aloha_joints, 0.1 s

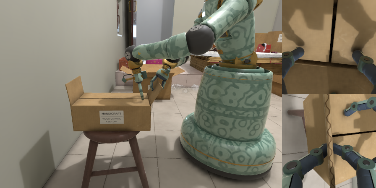R joints 53 -4 -70 88 6 -69 65, 424 181 422, 47 40 -79, 85 5 53, 0, tips 0 -3 95, 0 5 96. L joints 72 37 -66 77 64 -93 130, 474 197 399, -23 7 -97, 7 -99 -8, 50, tips 0 30 96, 0 -31 97. Torso joints 6. Camera 460 829 613, 3 -95 -31, -100 -4 2
[1.261, 0.641, -1.155, 1.347, 1.123, -1.630, 2.274, 0.60, 0.000, 0.030, 0.096, 0.000, -0.031, 0.097, 0.917, -0.066, -1.226, 1.530, 0.108, -1.199, 1.141, 0.00, 0.000, -0.003, 0.095, 0.000, 0.005, 0.096, 0.006]

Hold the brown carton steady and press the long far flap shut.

[1.265, 0.653, -1.146, 1.381, 1.117, -1.631, 2.300, 0.62, 0.000, 0.032, 0.097, 0.000, -0.030, 0.097, 0.917, -0.066, -1.226, 1.531, 0.108, -1.200, 1.141, 0.00, 0.000, 0.013, 0.084, 0.000, -0.019, 0.078, 0.006]
